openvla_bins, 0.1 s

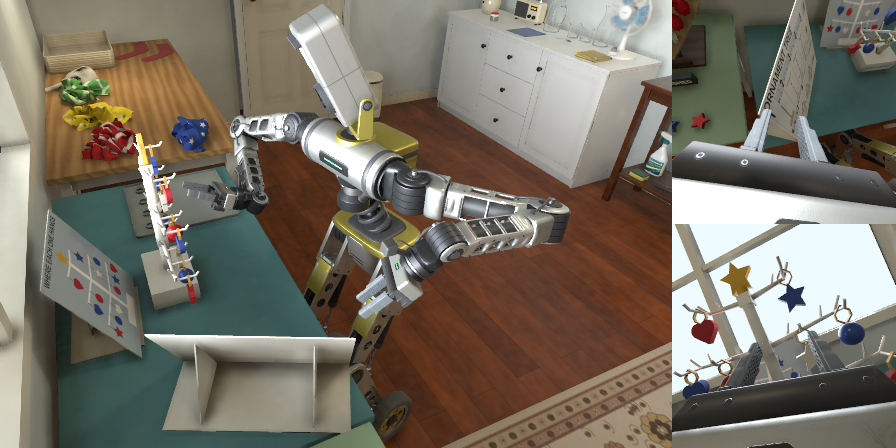R -418 -100 1422, -84 -16 -52, -44 -36 82, 64. L 58 161 1000, -71 62 34, -6 -54 84, 36. Base. Camera 1026, 2 -82 -58

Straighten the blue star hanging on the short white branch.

120 114 125 136 125 134 149 128 128 128 128 128 128 83 128 128 128
